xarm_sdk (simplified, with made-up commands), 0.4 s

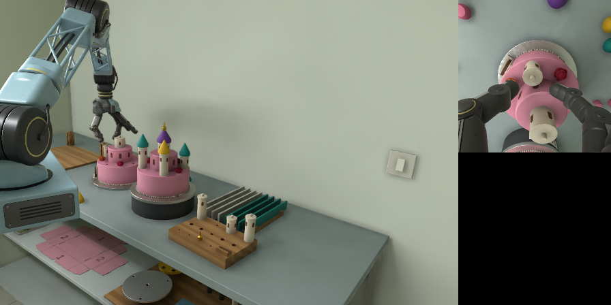R 495 695 193, 3 0 -100, 98 19 3, 43, tips 0 -34 176, 30 124 158, 0 32 178, -30 123 158. Base. Camera -15 -955 658, 56 77 -29, 82 -57 6
arm.set_servo_cartesian([495.2, 694.6, 192.5, 178.5, 0.0, 101.0])
arm.set_gripper_position(240)
arm.move_thumb(0.0, -34.5, 176.2)
arm.move_index(30.3, 123.7, 157.7)
arm.move_middle(0.0, 31.8, 178.2)
arm.move_ring(-30.3, 123.2, 158.4)
base.move(0.0, 0.0, 0.0)

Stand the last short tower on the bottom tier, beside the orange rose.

arm.set_servo_cartesian([538.9, 638.1, 235.4, 178.8, 0.3, 99.1])
arm.set_gripper_position(239)
arm.move_thumb(0.0, -34.4, 176.3)
arm.move_index(30.3, 124.7, 156.7)
arm.move_middle(0.0, 31.7, 178.3)
arm.move_ring(-30.3, 124.8, 156.9)
